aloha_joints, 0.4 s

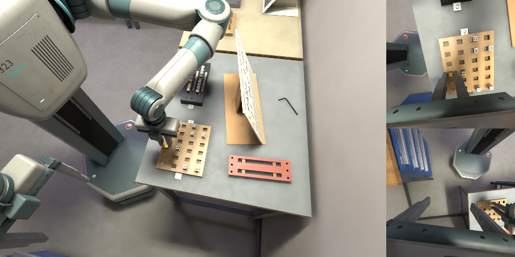R joints 101 57 -76 138 -68 101 -97, 393 -262 1074, 0 0 -100, 0 100 0, 128. L joints 81 22 -95 122 78 -87 25, 448 36 854, 0 0 -100, 97 26 0, 22. Torso joints 687. Base. Camera 701 -162 1540, -24 38 -89, 89 44 -5
[1.420, 0.392, -1.662, 2.134, 1.370, -1.518, 0.444, 0.17, 1.770, 1.003, -1.335, 2.410, -1.195, 1.755, -1.687, 1.00, 0.687, 0.000, 0.000, 0.000]

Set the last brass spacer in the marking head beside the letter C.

[1.417, 0.395, -1.664, 2.136, 1.365, -1.516, 0.443, 0.17, 1.770, 1.003, -1.335, 2.410, -1.195, 1.755, -1.687, 1.00, 0.687, 0.000, 0.000, 0.000]
